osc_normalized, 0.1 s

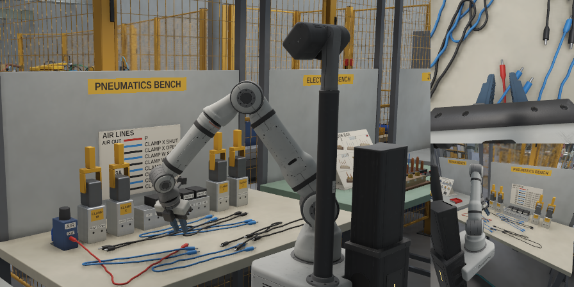R 464 226 77, 19 -47 -86, -92 -39 1, 24. Base. Camera -955 1321 633, 74 -65 -15, -66 -75 0

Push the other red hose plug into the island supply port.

[0.003, -0.005, -0.007, 0.000, 0.000, 0.000, 0.56, 0.000, 0.000, 0.000]
